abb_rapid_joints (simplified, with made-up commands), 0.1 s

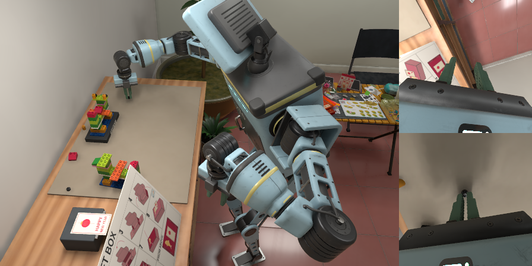R joints 97 67 -81 75 86 -84 -80, 511 -533 38, 0 1 -100, -100 4 0, 8. L joints 122 71 -81 134 105 -101 98, 340 300 203, 0 0 -100, -56 83 0, 40. Torso joints 444. Base. Camera 564 789 963, -23 -69 -68, -95 31 1
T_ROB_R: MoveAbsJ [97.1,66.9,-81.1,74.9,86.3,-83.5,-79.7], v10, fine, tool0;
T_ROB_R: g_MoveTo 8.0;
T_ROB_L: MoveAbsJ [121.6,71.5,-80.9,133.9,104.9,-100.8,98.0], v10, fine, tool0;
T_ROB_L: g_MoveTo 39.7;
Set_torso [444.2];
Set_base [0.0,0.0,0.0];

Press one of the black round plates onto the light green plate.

T_ROB_R: MoveAbsJ [100.8,67.7,-78.9,76.2,86.4,-89.5,-79.3], v300, fine, tool0;
T_ROB_R: g_MoveTo 5.4;
T_ROB_L: g_MoveTo 39.1;
Set_base [0.0,-0.2,0.0];
